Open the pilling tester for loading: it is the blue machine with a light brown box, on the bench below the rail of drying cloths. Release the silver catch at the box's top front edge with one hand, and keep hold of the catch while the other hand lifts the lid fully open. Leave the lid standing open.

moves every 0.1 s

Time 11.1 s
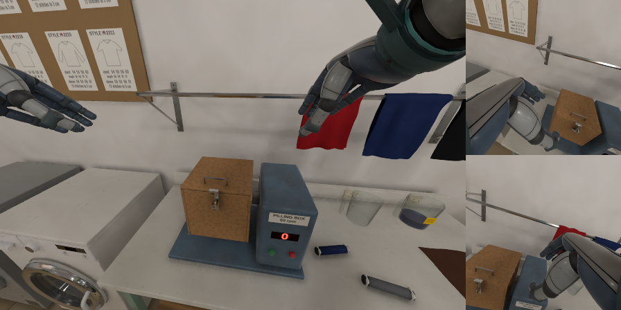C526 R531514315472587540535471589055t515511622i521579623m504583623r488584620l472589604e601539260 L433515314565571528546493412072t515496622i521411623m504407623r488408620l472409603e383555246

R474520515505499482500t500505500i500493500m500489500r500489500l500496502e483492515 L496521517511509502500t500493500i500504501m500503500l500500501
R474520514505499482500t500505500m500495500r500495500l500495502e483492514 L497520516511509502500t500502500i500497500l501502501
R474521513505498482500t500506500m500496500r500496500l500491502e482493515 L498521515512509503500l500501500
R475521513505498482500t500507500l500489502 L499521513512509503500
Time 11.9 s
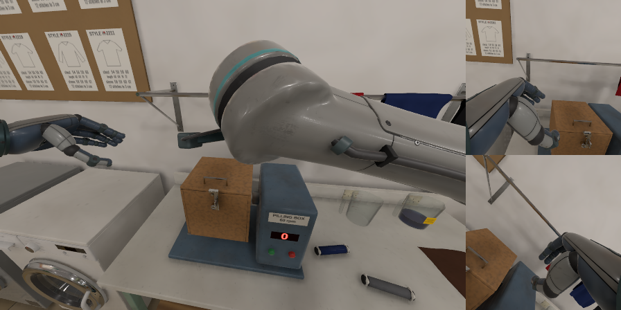C526 R510534328520583552504446584034t515522622i521571623m504571623r488573620l472576607e585533272 L433535327568565533518530406070t515495622i521410623m504410623r488409620l472410604e375574236

R480524509505496482500e483502517 L505522510511509503500l500501501
R481523508504495483500e483502515 L506522509511509503500
R482523506504495483500e484503513 L507521508511509503500l500499500
R482524505504495483500e484504513 L508521508512509502500
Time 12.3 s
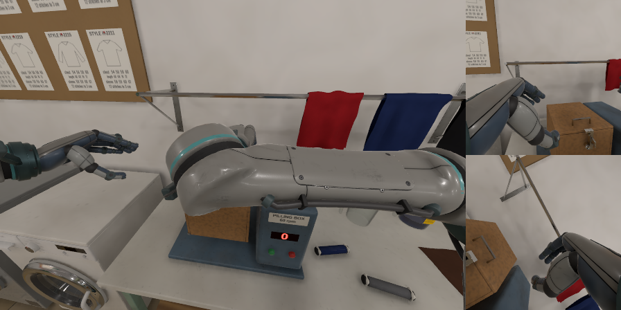C526 R503543331537572559484442580035t515523622i521572623m504572623r488573620l472574607e578534279 L436543331570562535504546411070t515495622i521410623m504410623r488409620l472410604e374578230

R483524505504495483500e484504513 L508521508512509502500
R484524505504494482500e485505513 L509521507511509503500
R485525504504494482500e486506513 L511522507511509503500
R485526503503494483500e486508512 L512521507511509503500
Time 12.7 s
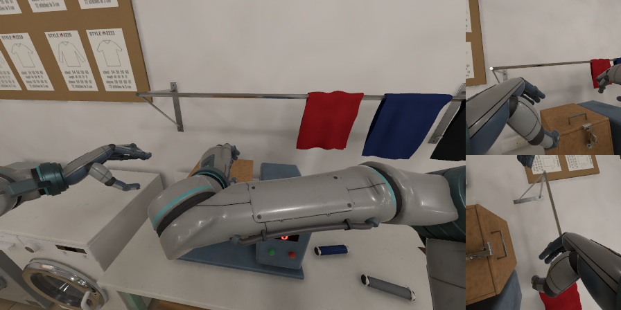C526 R496554334550556566462445575035t515523622i521572623m504572623r488573620l472574607e571536285 L440553335573559536490560421070t515495622i521410623m504410623r488409620l472409604e374580228

R486525502503494483500e487508511 L512520507511509503500
R487525501503493483500e489508511 L512520507511509504500
R488525501503493483500e490509511 L513520507511509504500
R489526500503493483500e490510510 L515521507511509503500
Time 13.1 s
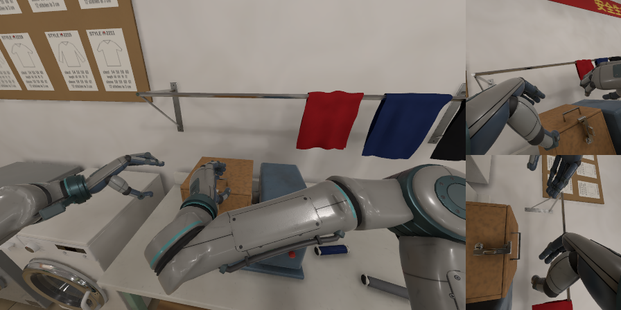C526 R491562334555542573444453569035t515523622i521572623m504572623r488573620l472574607e566539289 L445560337574557535478570432070t515495622i521410623m504410623r488409620l472409604e374581230

R489526500503493483500e491509509 L516520507512509503500
R490527499503492483500e492509509 L516520508512509503500
R491527498502492483500e493508508 L517519508511510503500
R492527498502492483500e493508507 L517518508511510504500
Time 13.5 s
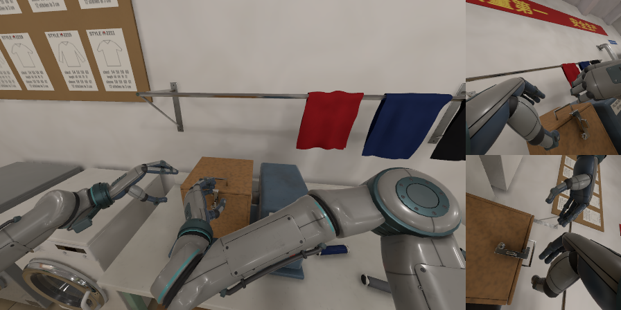C526 R487573334555524580427468560035t515523622i521572623m504572623r488573620l472574607e562543293 L452568340577553534467580449070t515495622i521410623m504410623r488409620l472409604e375582237

R493527497502492483500e493507506 L518518508512509504500
R494527496502492484500e494506505 L519517509512509503500
R495527496501492484500e493505503 L519517509511509503500
R496525497501493485500e495504503 L517515509510508503500
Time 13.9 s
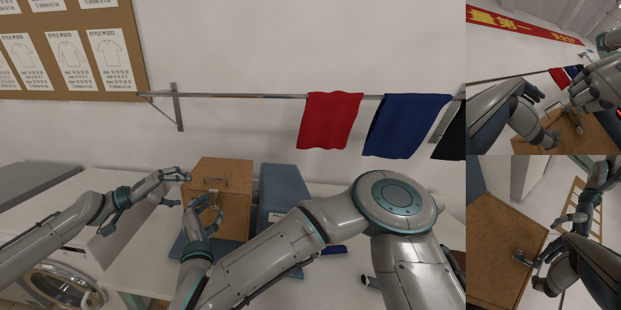C526 R484586333549507587414489549035t515523622i521572623m504572623r488573620l472574607e559546295 L461576344580551533457586472070t515495622i521410623m504410623r488409620l472409604e377586247

R497520497501494488500e496503502 L515512508508507502500
R499514497500496491500e498502501 L511508506506505502500
R500510497500497494500 L507505504504503501500
R500505498500498497500 L504502502502502501500
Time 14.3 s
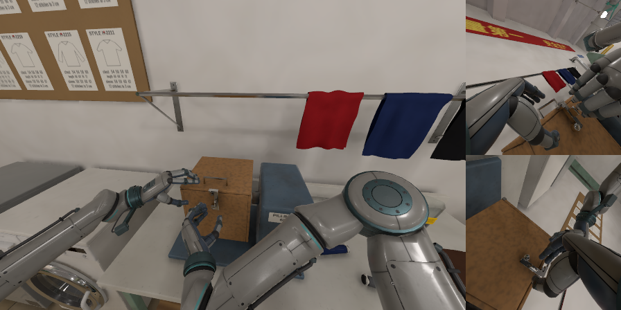C526 R483591332544500590410499544035t515523622i521572623m504572623r488573620l472574607e557546296 L465579347581550531454587482070t515495622i521410623m504410623r488409620l472409604e379588253

L502501500
L500501500500500500500
hold
Rt500502500i500498500m500499500r500498500l500496500 L500500500
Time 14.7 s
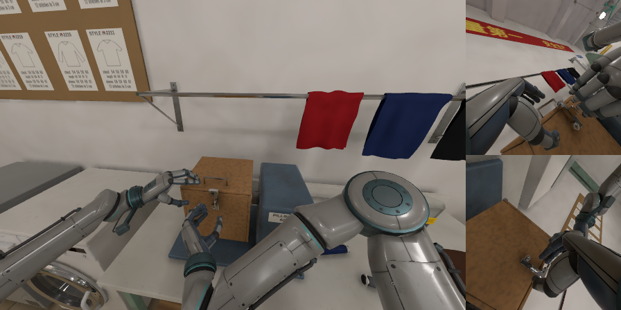C526 R483591332543500590410500543035t515523622i521572623m504572623r488573620l472574607e557546296 L466579347581550531453587482070t515495622i521410623m504410623r488409620l472409604e379589254

R501499507t500505500i500494500m500496500r500494500l500491500
R502497517500501500500t500505500i500494500l500491500 L500499499
R503496521t500505500i500493500m500496500r500494500
R503498518t500504500i500494499m500496500r500494500l500496500 L500499500
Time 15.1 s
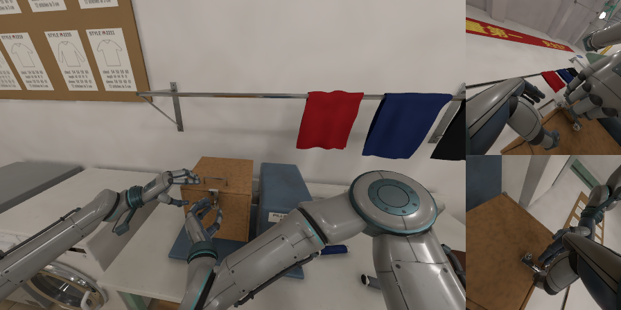C526 R484590338545500590410500545025t515528622i521566623m504568623r488567620l472565607e559546295 L466579347581550531453587482070t515495622i521410623m504410623r488409620l472409604e379588254

R503500512t500504500i500494499m500496500r500494500l500497500
R502500509t500505500i500495499m500496500r500494500l500497500
R501500506t500505500i500498500m500496500r500494500l501497500 L500499499
R500500504t500505500m500496500r500494500
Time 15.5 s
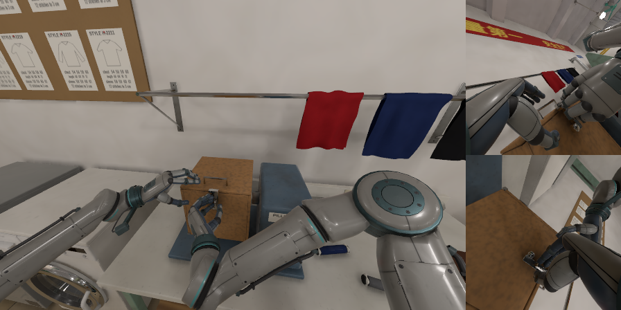C526 R485590342544500590410500544013t516533622i521560622m504563623r488558620l472561607e561546295 L466579346581550531453587482070t515495622i521410623m504410623r488409620l472409604e379588254

R500500502t499505500m500496500r500494500l500498500 L500499500
R501500501501500502500t499505500i500497499m500495500r500494500l500498500 L501499500
R502500501501500505500t500505500i500495499m500495500l500498500
R502501500501500508500t500505500i500497499m500495500l500498500 L500499499500501500500
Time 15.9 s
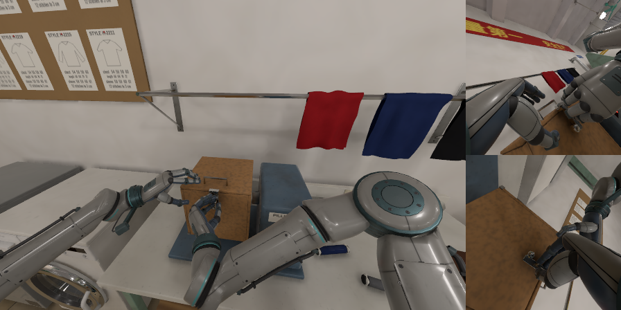C526 R485590343544501590410496544005t515538622i521558622m504559623r488552620l472559607e561546295 L466578346581550531453587482070t515495622i521410623m504410623r488409620l472409604e379588254

R503502500502500511500t500503500i500505501m500501500l500497500e505510506
R505502500502500513500t501506497i500503501m500498499r500504500l500499500 L501499500e500504499
R506503500502501515500t502512494i499499499m500496497
R505503500503501517500t502515493i499493499m500493497 L501500500
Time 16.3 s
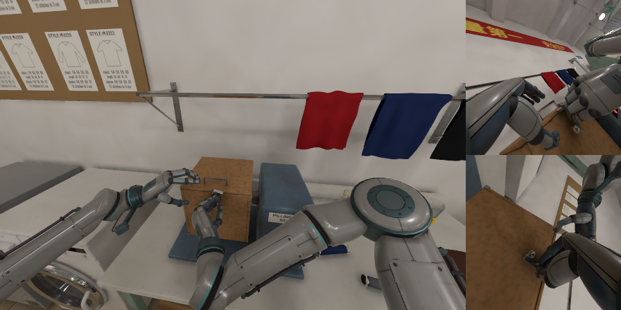C526 R487592342544508590414475544004t515541621i521560622m504559623r488555620l472557608e563551298 L466578346581550531453587482070t515495622i521410623m504410623r488409620l472409604e379589254

R504503500503500519500
R503504500503500519500m501493498
R503504500503501518500 L500499499
R503504500503501518500i500496499m501493497
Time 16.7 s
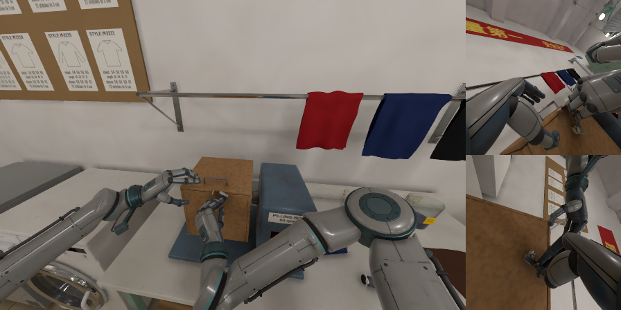C526 R488593342540516590425450542003t515541621i521559622m504559623r488556620l472558608e566559301 L466578346581550531453587483070t515495622i521410623m504410623r488409620l472409604e379589254

R503505500503500518500 L504500501
R503505500503500518500 L509500502
R503505500503501518500 L518500503
R502506500503501518500 L526500505
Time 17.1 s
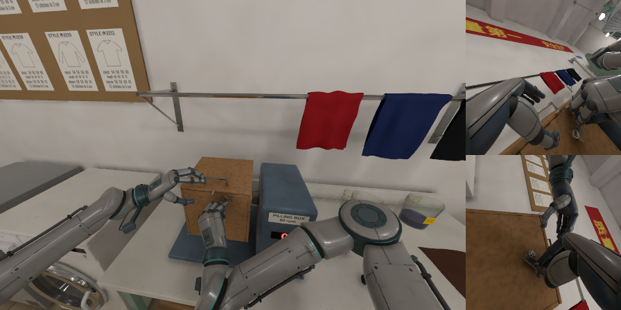C526 R489595342536521591439432540003t515541621i521559622m504558623r488556620l472558608e568569303 L470578347581550530453587482070t515495622i521410623m504410623r488409620l472409604e380589256

R502506500503500518500 L530500507
R501505500503500518500 L531499506
R501505500503501517500 L528499504
R500505500503501516500 L524500502
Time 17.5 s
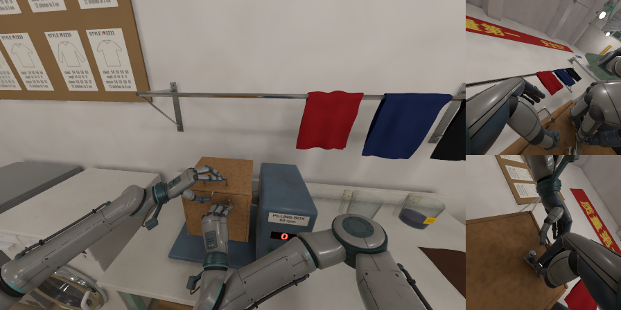C526 R489598342529526592463415536002t516541621i521559622m504558623r488556620l472558608e568580304 L484578349581550530453586482070t515495622i521410623m504410623r488409620l472409604e384590264

R500505500503500514500 L517500501
R500504500502500512500 L511500500
R500502500501500508500 L506500500
R500501500 L502500500
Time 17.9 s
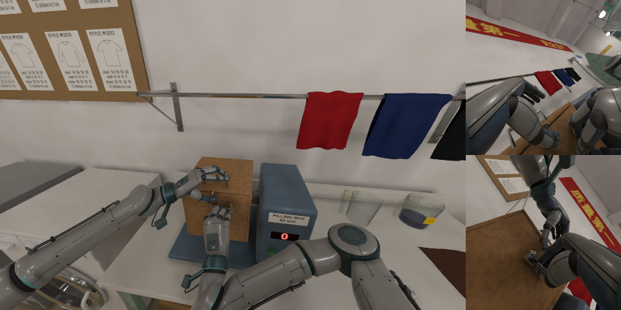C526 R489599342524528593476409534002t516541621i521559622m504558623r488556620l472558608e568588304 L489578349581550530453586482070t515495622i521410623m504410623r488409620l472409604e386590267

hold
hold
L500499500
Rt500513495i500495499 L500493500
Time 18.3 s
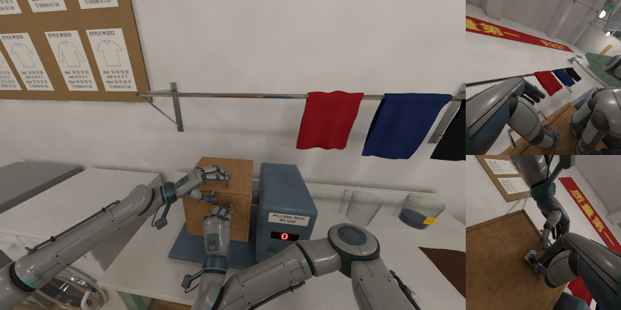C526 R489599342524528593476409534002t516541621i521559622m504558623r488556620l472558608e568589304 L489577349581550530453587482070t515495622i521410623m504410623r488409620l472409604e386590267

L500485501
L500480502
L500479504500500499500
L499479509500499498500
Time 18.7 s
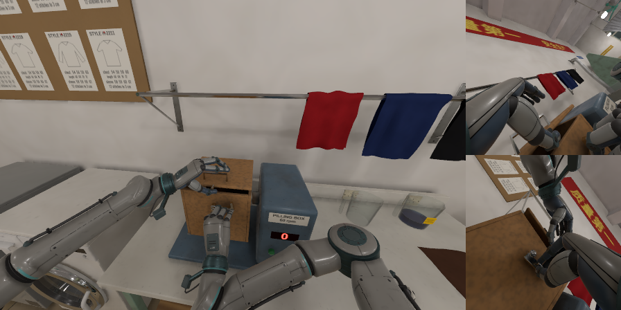C526 R489599342524528593476409534002t516541622i521559622m504558623r488556620l472558608e568589305 L489569351581549530454587482071t516496622i521410623m504410623r488409620l472409604e387586268

L498480513499497498500
L495480515498496496500t499498500
L491481515497495494500
L484480515496493492500
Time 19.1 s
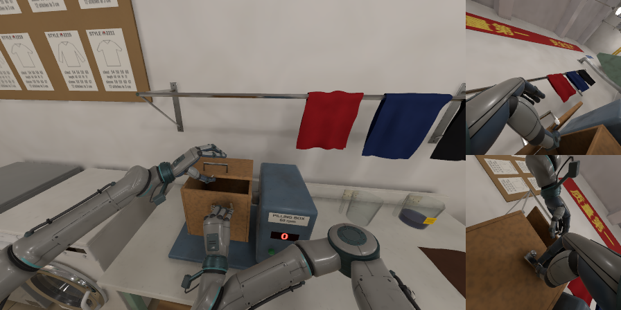C526 R489599342524528593476409534002t516541622i521559622m504558622r488556620l472558608e568589304 L487562356582546533460589477071t516496622i521410623m504410623r488409620l472409604e388583270

L478477516495491491500
L472474520494490490500t498497499
L469473524493490489500
Rt499513494 L470474529493489489500
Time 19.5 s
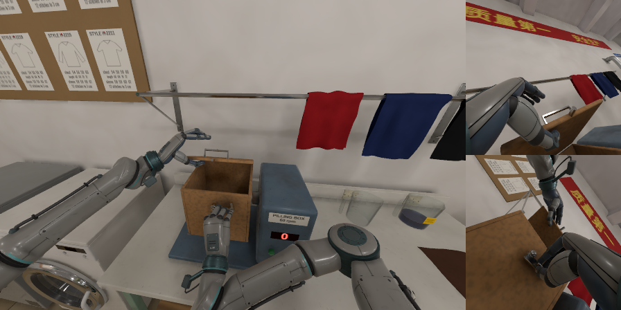C526 R489599342524528593476409534002t516541622i521559622m504558622r488556620l472558608e568589305 L476550365584537540477591464070t515495622i521410623m504410623r488409620l472409604e388581269

L473476532494489488500
L478480536494489488500t498498500
L483485539493489488500
L490490541493488488500
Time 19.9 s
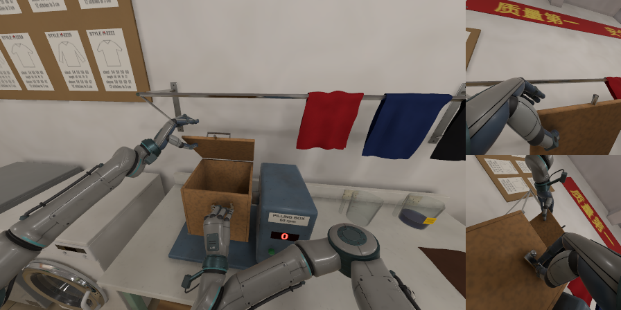C526 R489599342524528593476409534002t515541622i521559622m504558622r488556620l472558608e568589305 L466541381582527550500588453070t515494622i521410623m504410623r488409620l472409604e391579274

L496494540494488489500
L499497540494488488500
L499500538494489488500t499499500
L499502535493489488500
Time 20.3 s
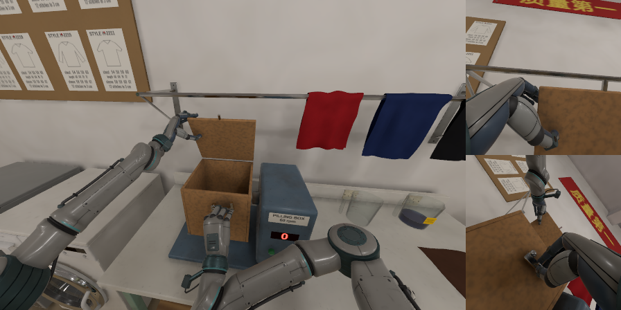C526 R489599342524528593476409534002t515541622i521559622m504558622r488556620l472558608e568589305 L464539400577518562525580445069t515494622i521410623m504410623r488409620l472409604e401581283

L499501533493488488500t499500500
L500504531494488488500
L500506530494488488500
L500509529493488488500
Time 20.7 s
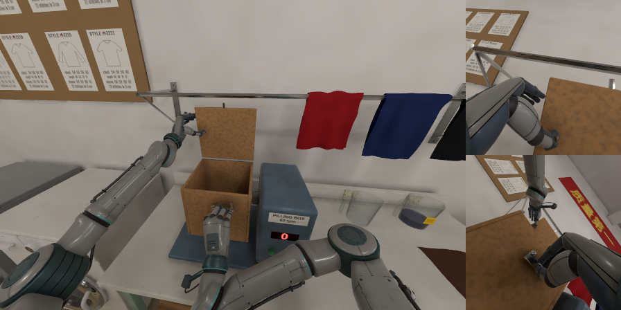C526 R489599342524528593476409534002t515541622i521559622m504558622r488556620l472558608e568589305 L464540412569513571545569443069t514494622i521410623m504410623r488409620l472409604e412584290

L501509527494489489500
L501509523495490490500t500500501
L501507518495492492500
L501506514496494494500
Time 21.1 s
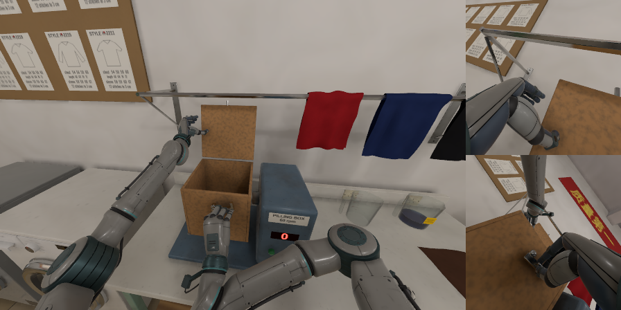C526 R489599342524528593476409534002t515541622i521559622m504558622r488556620l472558608e568589304 L463544423560510579563554445070t515495623i521410623m504410623r488409620l472409604e424586295

L501504510498495496500
Rt498512495m500494498 L501503505499497498500t500501500
L501501502
Lt500500499
hold
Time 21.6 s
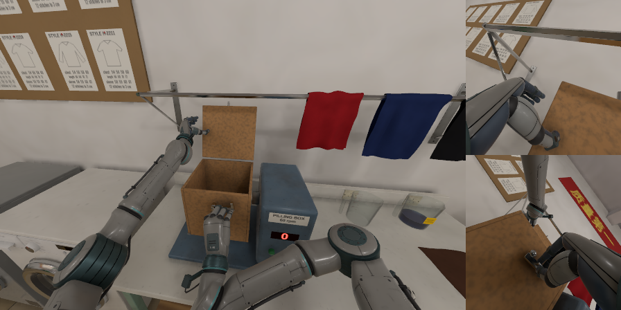C526 R489599342524528593476409534002t515541622i521560622m504558623r488556620l472558608e568588305 L464545425558510581567551446071t515495622i521410623m504410623r488409620l472409604e428585297

Rt499509496i500495499m500496498 L501500500
Rt500503499i500498500m500499500 L500500498
R500500499t500499500i500501500m500501500r500501500l500501500 L498501495
R500500497t500497500i500503501m500503500r500504500l500504500 L496500490
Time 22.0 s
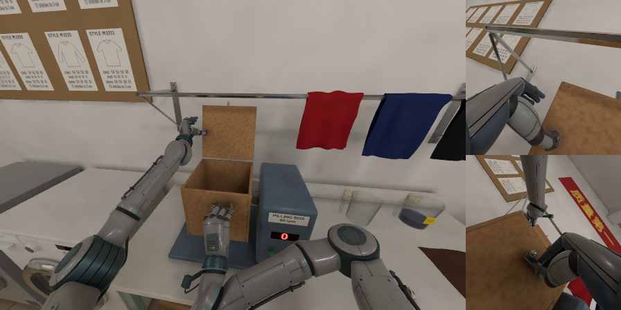C526 R489599342524528593476409534005t515540622i521561622m504559623r488556620l472558608e568589304 L463546424558510581567552446070t515495622i521410623m504410623r488409620l472409604e427586296

R499500494t499495500i500505501m500505500r500506500l500506500 L493500485
R498499486t500481500i500515501m500513500r500515500l500514500 L490501479500500499500
R497497478t500470501i500526500m500523500r500527500l499524498 L487501473
R496494470t500466500i500528498m500528500r500529501l498528496 L484501468
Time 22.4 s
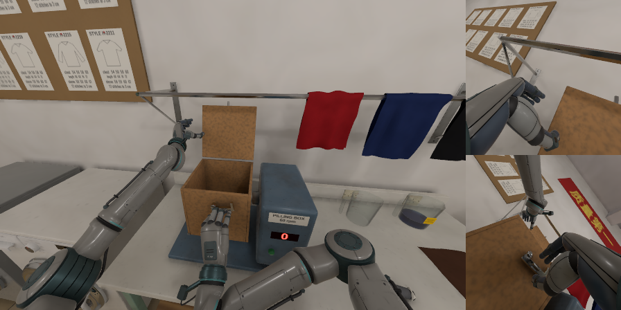C526 R488598335524528593476409534045t515519623i521580624m504577624r487577620l472577607e567593304 L458546414557510581568551447070t515495622i521410623m504410623r488409620l472409604e415590292

R496491463t500475500i500520498m500520500l499521495 L481501465
R497487460t500487499m500514499r500514499l501512496 L480502464
R499484463l501506498 L479502464
R501484468r500504499 L477502465e469506472
